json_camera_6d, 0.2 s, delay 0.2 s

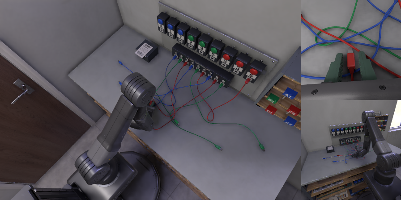R 1 17 1241, 36 -45 82, 93 28 -25, 26. Base. Camera 1145, -12 -43 -90
{"arm": {"position": [0.001, 0.017, 1.241], "rotation": [0.115, -0.850, -0.514, 0.926, 0.279, -0.254], "gripper": 0.026}, "base": [0.000, 0.000, 0.000]}

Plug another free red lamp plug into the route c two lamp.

{"arm": {"position": [0.001, 0.019, 1.248], "rotation": [0.114, -0.849, -0.516, 0.926, 0.278, -0.254], "gripper": 0.026}, "base": [0.000, 0.000, 0.000]}
